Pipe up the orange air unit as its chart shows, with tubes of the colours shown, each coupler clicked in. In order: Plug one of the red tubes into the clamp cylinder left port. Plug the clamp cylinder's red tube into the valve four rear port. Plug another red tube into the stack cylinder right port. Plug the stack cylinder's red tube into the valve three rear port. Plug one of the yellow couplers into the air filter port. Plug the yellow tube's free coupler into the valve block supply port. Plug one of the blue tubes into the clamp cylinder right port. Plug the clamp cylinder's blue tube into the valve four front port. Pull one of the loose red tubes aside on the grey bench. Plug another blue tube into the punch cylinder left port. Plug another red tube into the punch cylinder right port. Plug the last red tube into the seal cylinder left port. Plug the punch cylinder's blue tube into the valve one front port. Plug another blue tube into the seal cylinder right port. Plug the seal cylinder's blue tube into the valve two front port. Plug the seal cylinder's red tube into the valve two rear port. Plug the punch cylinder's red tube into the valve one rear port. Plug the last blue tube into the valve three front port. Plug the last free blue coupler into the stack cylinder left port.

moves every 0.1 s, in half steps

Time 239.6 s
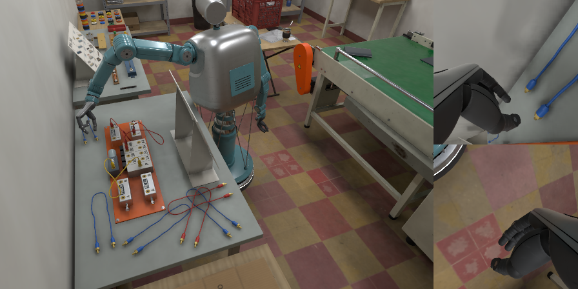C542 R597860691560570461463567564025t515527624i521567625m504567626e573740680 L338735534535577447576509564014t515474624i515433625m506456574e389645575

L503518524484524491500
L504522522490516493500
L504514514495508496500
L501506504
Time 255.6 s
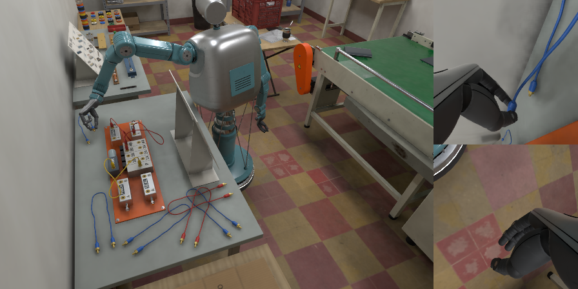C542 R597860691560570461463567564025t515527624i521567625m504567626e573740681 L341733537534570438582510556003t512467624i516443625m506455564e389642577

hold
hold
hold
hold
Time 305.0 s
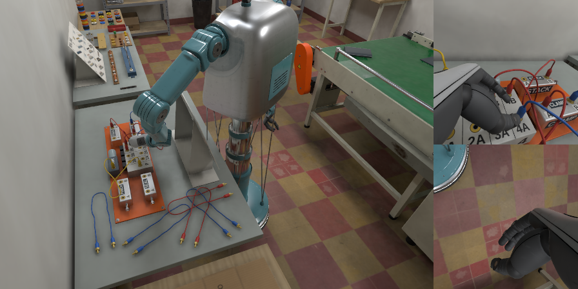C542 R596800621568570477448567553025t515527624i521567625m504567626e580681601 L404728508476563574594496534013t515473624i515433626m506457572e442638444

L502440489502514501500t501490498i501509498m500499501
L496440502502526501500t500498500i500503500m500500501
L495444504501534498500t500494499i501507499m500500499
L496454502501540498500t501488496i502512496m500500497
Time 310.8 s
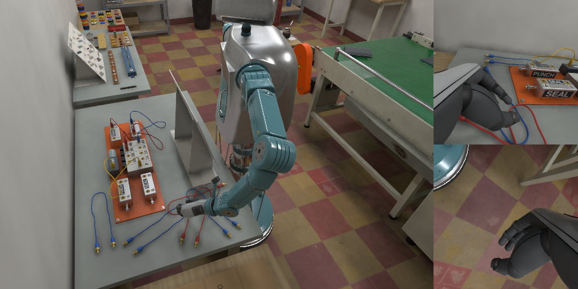C542 R528820630565570530426567503025t515527624i521567625m504567626e529701606 L467730418461563567585495553008t515470625i516437626m506456574e535637391

B504473553
B505471558
B506472556
B505477547
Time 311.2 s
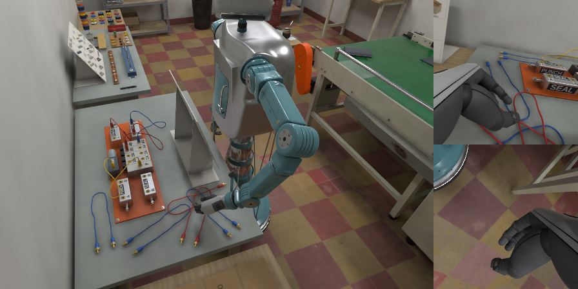C542 R506820640559570540427567490025t515527624i521567625m504567626e512701615 L482730420451563560575496566008t515470625i516437626m506456574e554637404

B503484532
B501494514
hold
hold
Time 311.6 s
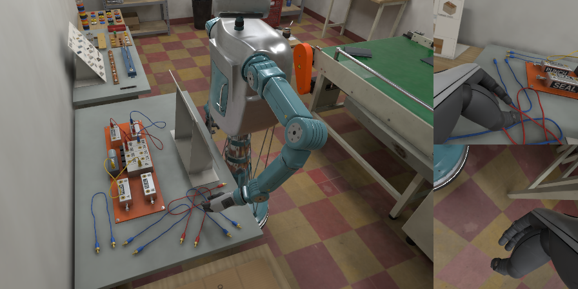C542 R498820642557570543427567486025t515527624i521567625m504567626e505701618 L487730421447563557571496571008t515470625i516437626m506456574e560637410

hold
hold
hold
hold
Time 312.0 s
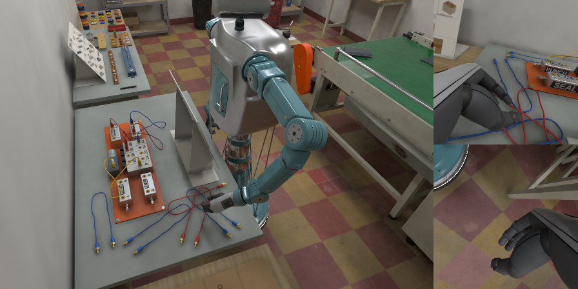C542 R499820642557570543427567486025t515527624i521567625m504567626e506701618 L487730421447563557571496570008t515470625i516437626m506456574e560637410

B500501500
B500510500
B500524501
B499537503
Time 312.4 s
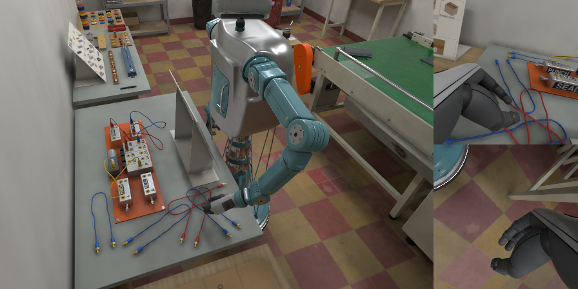C542 R500821638557570543428567486025t515527624i521567625m504567626e507701613 L488730417447564557571496571008t515470625i516437626m506456574e561637405

B499540503
B499532502
B500516501
hold
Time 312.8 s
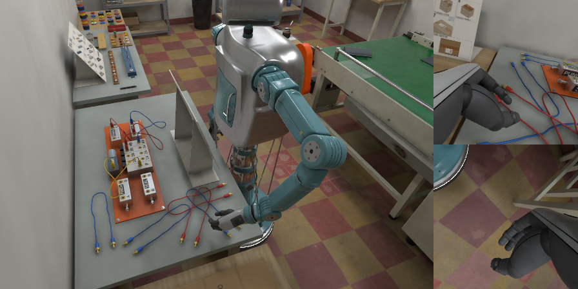C542 R505820624556570544427567486025t515527624i521567625m504567626e511701600 L495731403447563557570495571008t515470625i516437626m506456574e567637393

hold
hold
hold
hold
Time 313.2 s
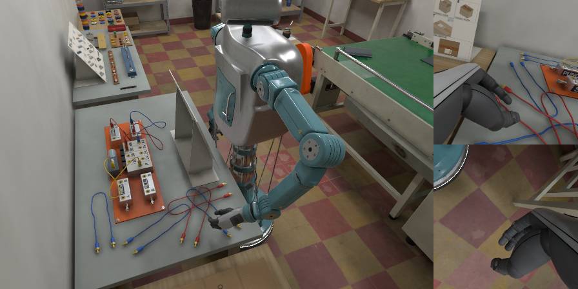C542 R504820625556570544427567486025t515527624i521567625m504567626e511701601 L494730404447563556570496571008t515470625i516437626m506456574e567637393

hold
L498498502498508498500
L498496502494518494500
L496496504490526492500
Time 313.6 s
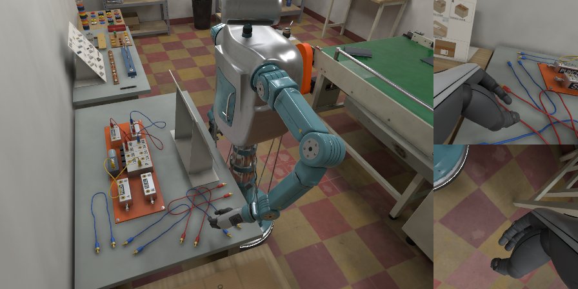C542 R504820625556570544427567486025t515527624i521567625m504567626e511701601 L494730404451565558574496567008t515470625i516437626m506456574e567636393

L494496508490532492500
L494498510488534492500
L494498508486536492500
L492498510486536492500
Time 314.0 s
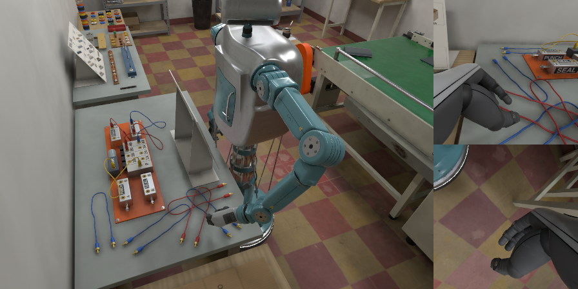C542 R504820625556570544428567486025t515527624i521567625m504567626e511701601 L493730406470573562588496547008t515470625i516437626m506456574e566635393

L492498510486534494500
L490498512486534496500
L490500512486536496500
L488500512486536496500
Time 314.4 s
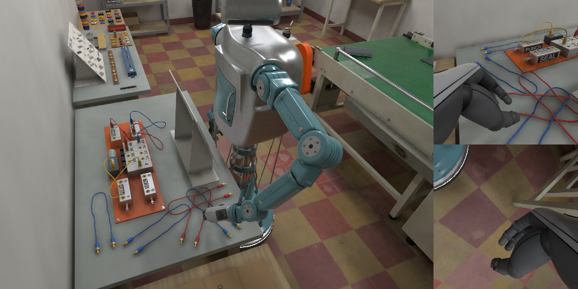C542 R504820625556570544428567486025t515527624i521567625m504567626e511701601 L492730409487580559597497524008t515470625i516437626m506456574e565636393

L488502514484536496500
L486502514484536498500
L484502514484534500500
L480502515484534500500
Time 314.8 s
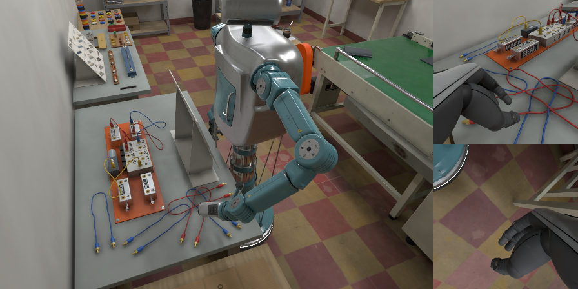C542 R504820625556570544428567486025t515527624i521567625m504567626e511701601 L490730411502586551600498500008t515470625i516437626m506456574e563640392

L478502515484536500500
L476504515484536502500
L474504515486536504500
L472504515486534504500
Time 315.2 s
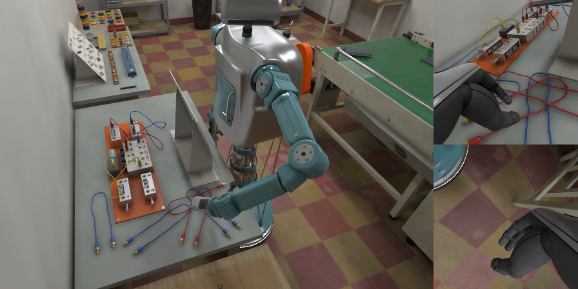C542 R504820625556570544428567486025t515527624i521567625m504567626e511701601 L485731414512591539597498474008t515470625i516437626m506456574e559646393

L470504513486534504500
L470504513486534506500
L468504513486536508500
L466506513486534508500
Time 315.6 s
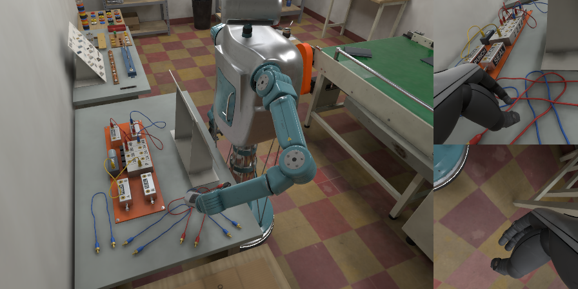C542 R504820625556570544428567486025t515527624i521567625m504567626e511701601 L479732416516595526587498451008t515470625i516437626m506456574e553652393

L464506513488534508500
L466506513488534510500
L466504513488536510500
L466506511490536510500
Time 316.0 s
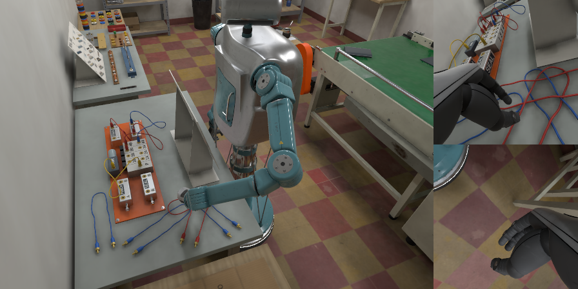C542 R504820625556570544428567486025t515527624i521567625m504567626e511701601 L472733418515598514572499431008t515470625i516437626m506456574e545657395

L466506509490534512500
L470506509490534512500
L472506507492534512500
L474506507492534514500
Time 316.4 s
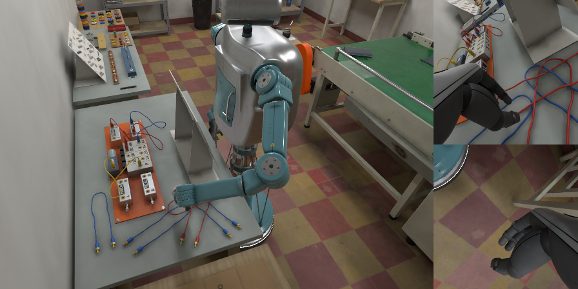C542 R504820625556570544428567486025t515527624i521567625m504567626e511701601 L465735420508600505553500415008t515470625i516437626m506456574e537662397

L476506505494534514500
L476506505494526510500
L474508503496518506500
L482506503498510504500
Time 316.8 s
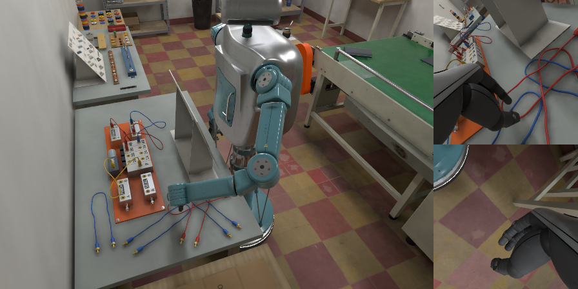C542 R504820625556570544428567486025t515527624i521567625m504567626e511701601 L459736420501600500535500406008t515470625i516437626m506456574e531664399

hold
hold
hold
Lt500501500i499497500
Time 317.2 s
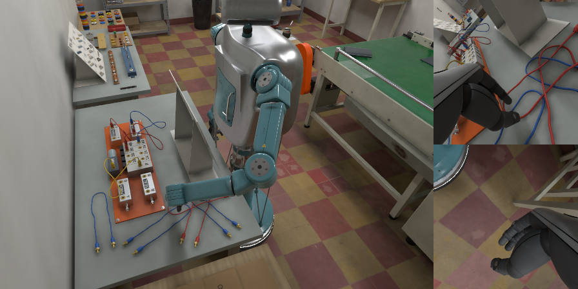C542 R504820625556570544427567486025t515527624i521567625m504567626e511701601 L458736421500600500534500406008t515470625i516437626m506456574e530665400

Lt500510502i499487502
Lt500525502i499472502
Lt500535499i499465498
Lt501532496i501472495
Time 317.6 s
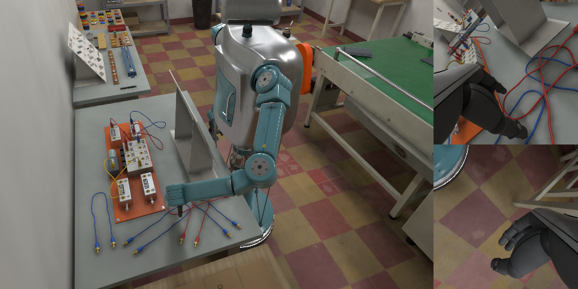C542 R504820625556570544428567486025t515527624i521567625m504567626e511701601 L458736421500600500534500406052t515498626i514405627m506456574e530665400

Lt500520496
hold
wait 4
Lt500493501i499501500
Lt500487501i499507500
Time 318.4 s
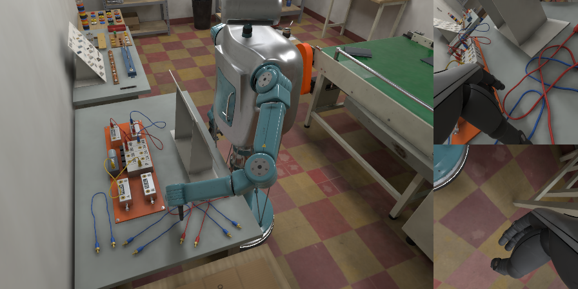C542 R504820625556570544428567486025t515527624i521567625m504567626e511701601 L459736421500600500534500406067t515511623i515400625m506456574e530665400

Lt501485500i500510500
Lt500488495i500508498
Lt500488489i500509490
Lt500488484i500511483
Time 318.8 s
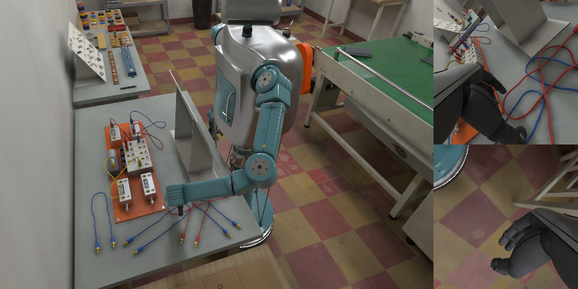C542 R504820625556570544428567486025t515527624i521567625m504567626e511701601 L459736421500600500534500406042t515492619i515413623m506456574e530665400

Lt501490487i501510484
Lt501488493i501510492
Lt501490498i502510498
Lt501489499i501511500
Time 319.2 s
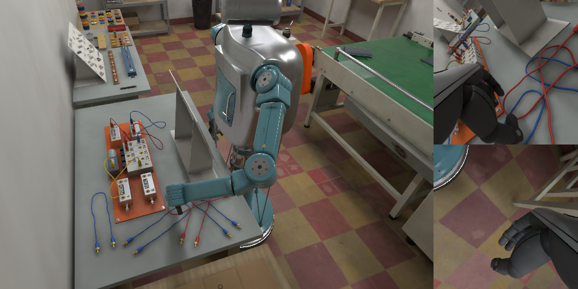C542 R504820625556570544428567486025t515527624i521567625m504567626e511701601 L459736421500600500534500406021t517478607i517428608m506456574e530665400

Li501505500
Li501505500
Lt501497500i501504500
Lt499505500i500503499
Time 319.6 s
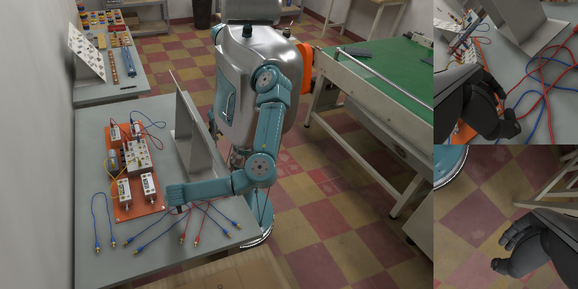C542 R504820625556570544427567486025t515527624i521567625m504567626e511701601 L459736421500600500534500406009t518470606i518435608m506456574e530665400

Lt500497498i501509496m500500498
Lt500499500i500501500m500500501
Lt501497500m500500501
Lt500498499i500502500m500499500
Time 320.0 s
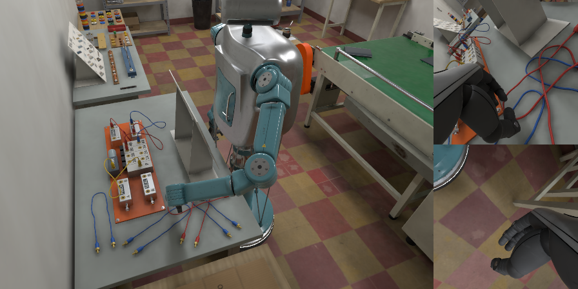C542 R504820625556570544428567486025t515527624i521567625m504567626e511701601 L459736421500600500534500406007t518469606i518438607m506457574e530665400

Lt500499500i500499500m500499500
Lm500500501
L500502500m500500501
L498522500
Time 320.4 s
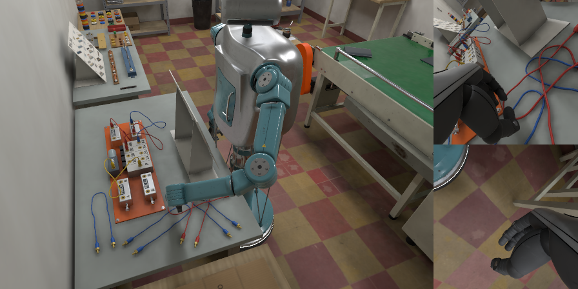C542 R504820625556570544428567486025t515527624i521567625m504567626e511701601 L458736420500600500534500406006t518468606i518438607m506456575e530665400

L496546498
L498552500
L500546500
L500536500
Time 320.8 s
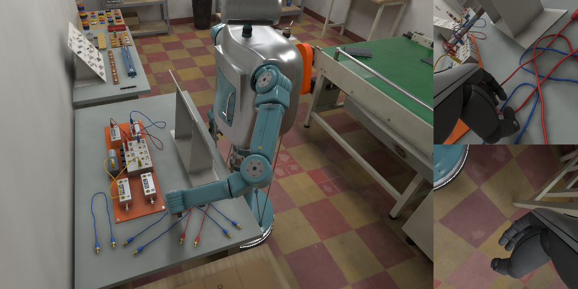C542 R504820625556570544428567486025t515527624i521567625m504567626e511701601 L458746420500600500534500406006t518468606i518437607m506456575e527669403

L500528500
L500522500
L500518500
L500512500
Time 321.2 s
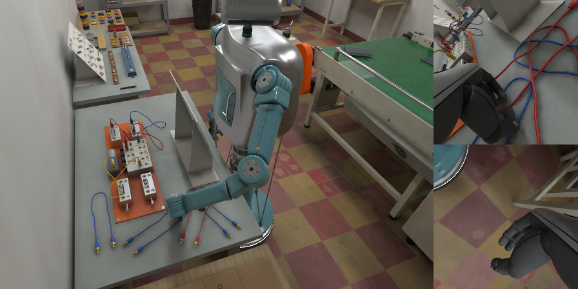C542 R504820625556570544428567486025t515527624i521567625m504567626e511701601 L458751420500600500534500406006t518468606i518437607m506456575e525671405

L500506500
L500504500
L500502500
hold
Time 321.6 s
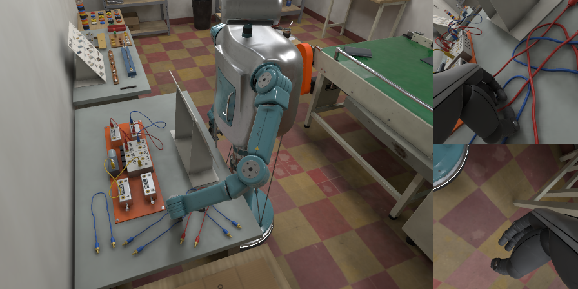C542 R504820625556570544428567486025t515527624i521567625m504567626e511701601 L458752420500600500534500406006t518468606i518437607m506456575e525672405

hold
hold
L500502500t500498500i500502500
Lt500495500i500504500
L500502500
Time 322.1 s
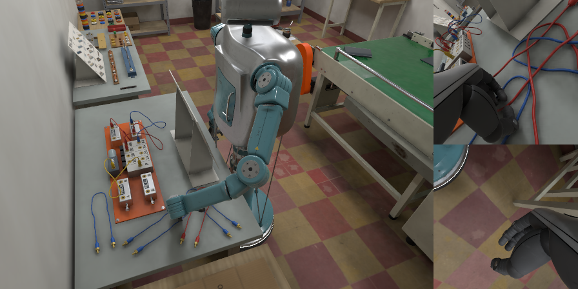C542 R504820625556570544427567486025t515527624i521567625m504567626e511701601 L458752420500600500534500406002t518465606i518439608m506456575e525672405

Li500505500
Li501505500
hold
Lt500499500i501505500
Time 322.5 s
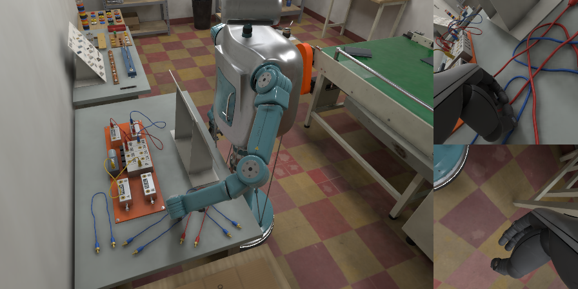C542 R504820625556570544428567486025t515527624i521567625m504567626e511701601 L458752420500600500534500406000t518463606i519444608m506456575e525672405

Lt500498500i500505500
Li500505500
Lt500497500i501505499
Lt500496500i501505499
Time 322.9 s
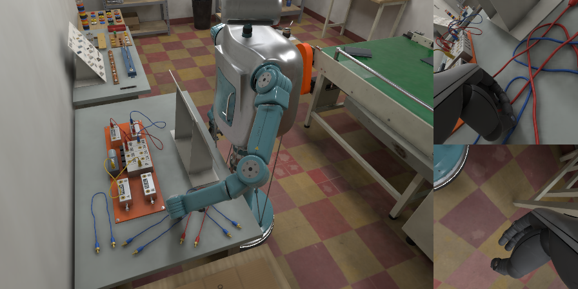C542 R504820625556570544427567486025t515527624i521567625m504567626e511701601 L458752421500600500534500406000t518461606i519448608m506456575e525672405

L502496498t500496500i501505498
L502490500t500500499i500502499
L498484500t500497498i500504497m500500498
L494480498t500496497i501505496m500500497
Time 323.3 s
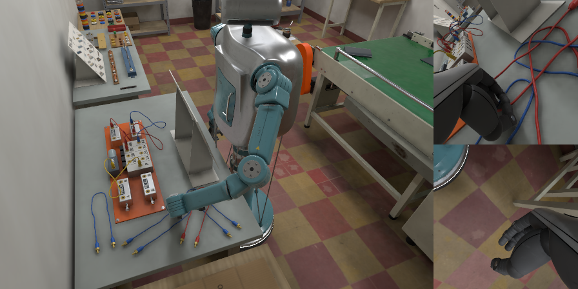C542 R504820625556570544427567486025t515527624i521567625m504567626e511701601 L458750420500600500534500406000t518461607i519448609m506456574e526671405

L492478496m500500497
L488478496m500500497
L482476495m500500497
L478476493m500500497
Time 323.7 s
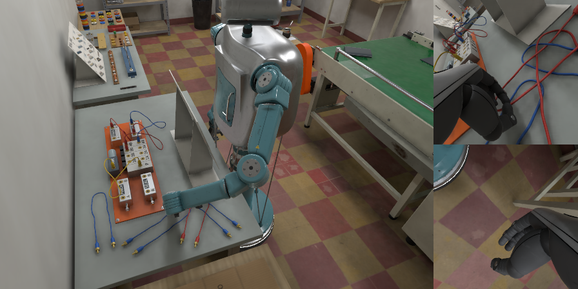C542 R504820625556570544428567486025t515527624i521567625m504567626e511701601 L455745419500600500534500406000t518461606i519448609m506456570e524669404

L476474493m500500497
L480478493m500500497
L488486494m500500497
Lm500500497
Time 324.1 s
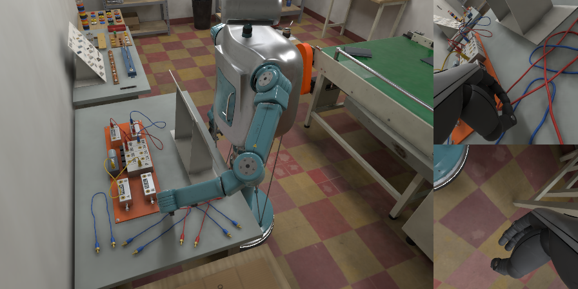C542 R504820625556570544428567486025t515527624i521567625m504567626e511701601 L451741418500600500534500406000t518461606i519448609m506456566e521668404

hold
hold
hold
L500500500
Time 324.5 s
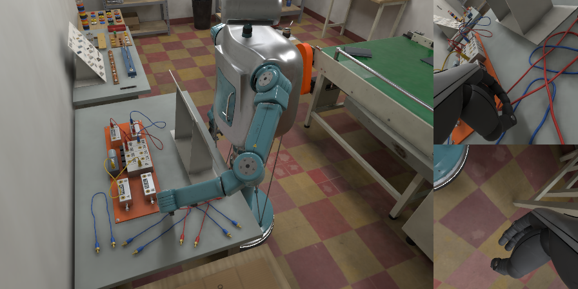C542 R504820625556570544428567486025t515527624i521567625m504567626e511701601 L451741418500600500534500406000t518461606i519448609m506456564e521668404

hold
hold
hold
hold
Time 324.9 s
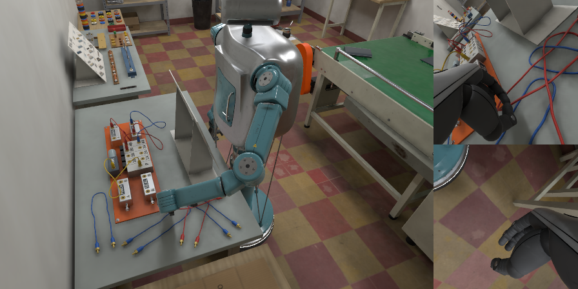C542 R504820625556570544428567486025t515527624i521567625m504567626e511701601 L451741418500600500534500406000t518461606i519448609m506456564e521668404

hold
hold
hold
hold
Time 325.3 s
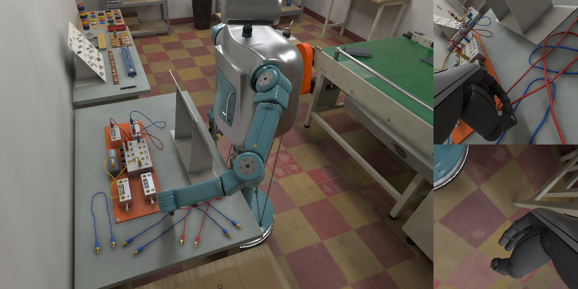C542 R504820625556570544428567486025t515527624i521567625m504567626e511701601 L451741418500600500534500406000t518461606i519448609m506456564e521668404

hold
hold
hold
hold
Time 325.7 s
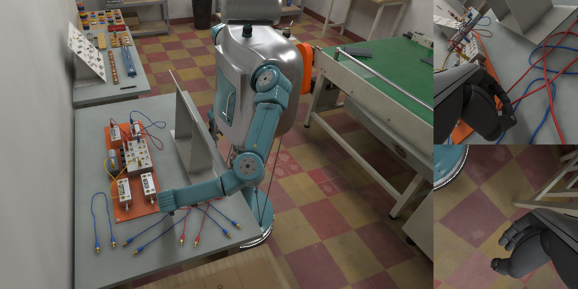C542 R504820625556570544428567486025t515527624i521567625m504567626e511701601 L451741418500600500534500406000t518461606i519448609m506456564e521668404

hold
hold
hold
hold
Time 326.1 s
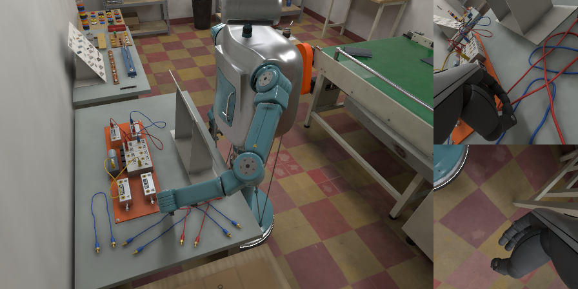C542 R504820625556570544428567486025t515527624i521567625m504567626e511701601 L451741418500600500534500406000t518461606i519448609m506456564e521668404

L492486496
L486472492
L480458489
L478450487
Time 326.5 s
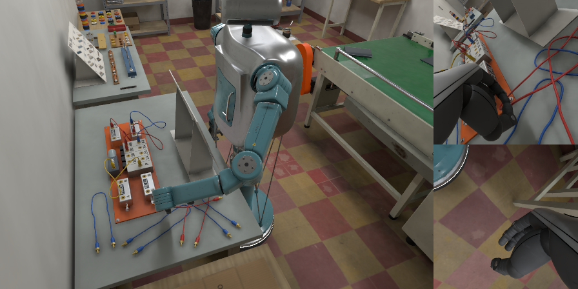C542 R504820625556570544428567486025t515527624i521567625m504567626e511701601 L448735416500600500534500406000t518461606i519448609m506456564e520666403

L476442487
L478442489
L482442489
L486440488
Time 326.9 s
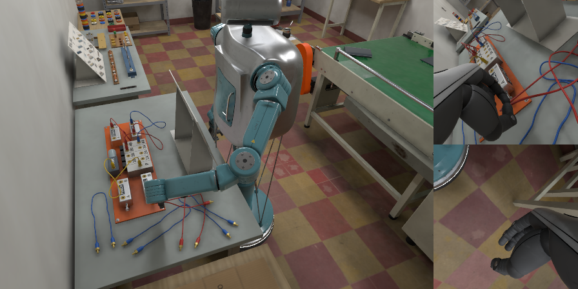C542 R504820625556570544428567486025t515527624i521567625m504567626e511701601 L444722414500600500534500406000t518461606i519448609m506456564e517661402

L490438490
L492440492
L496440494
L498438494
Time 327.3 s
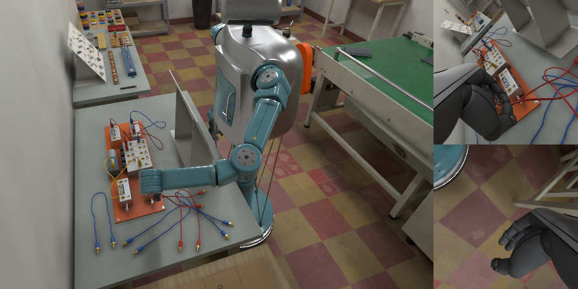C542 R504820625556570544428567486025t515527624i521567625m504567626e511701601 L443710412500600500534500406000t518461606i519448609m506456564e517656399

L498438494
L500438496
L502436498
L504438498
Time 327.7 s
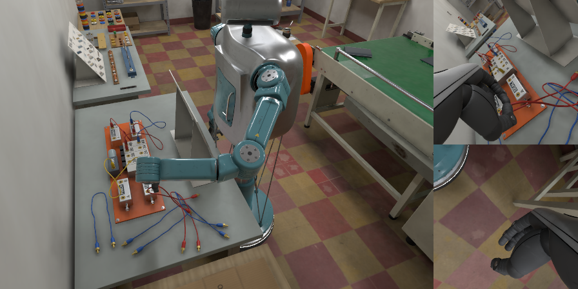C542 R504820625556570544428567486025t515527624i521567625m504567626e511701601 L443696411500600500534500406000t518461606i519448609m506456564e517651397

L504438500
L504440500
L504452502
L504466502
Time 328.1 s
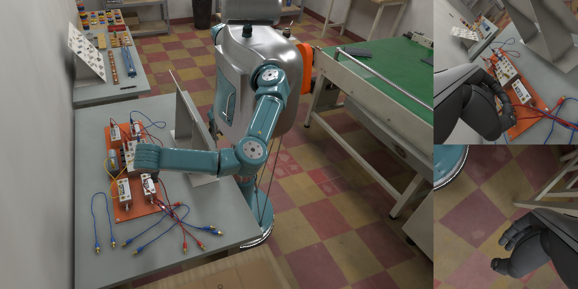C542 R504820625556570544427567486025t515527624i521567625m504567626e511701601 L444685412500600500534500406000t518461606i519448609m506456564e518646396

L502482500
hold
hold
hold
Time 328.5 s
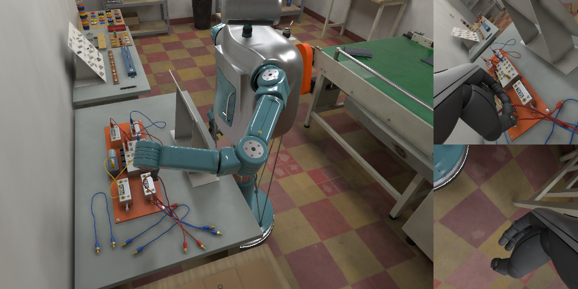C542 R504820625556570544428567486025t515527624i521567625m504567626e511701601 L444684411500600500534500406000t518461606i519448609m506456564e518645396

hold
hold
L500500502
hold
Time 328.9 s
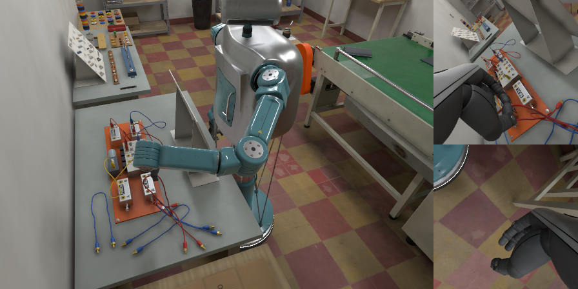C542 R504820625556570544428567486025t515527624i521567625m504567626e511701601 L444684412500600500534500406000t518461606i519448609m506456564e518645396

hold
hold
hold
hold
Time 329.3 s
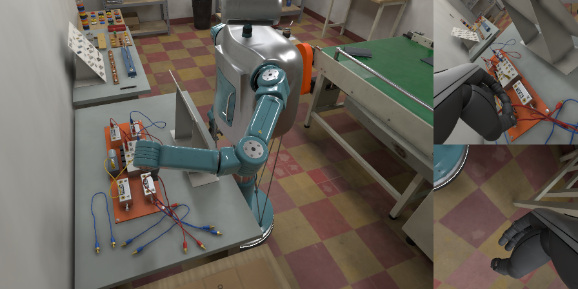C542 R504820625556570544428567486025t515527624i521567625m504567626e511701601 L444684412500600500534500406000t518461606i519448609m506456564e518645396

hold
hold
hold
hold
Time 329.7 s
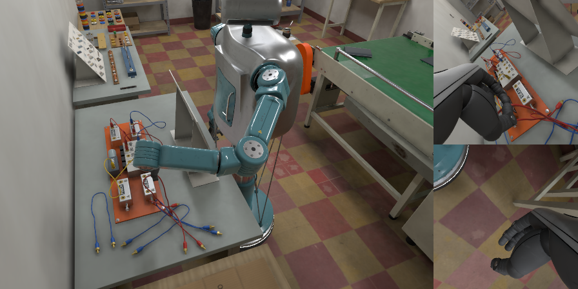C542 R504820625556570544428567486025t515527624i521567625m504567626e511701601 L444684412500600500534500406000t518461606i519448609m506456564e518645396

hold
hold
hold
hold
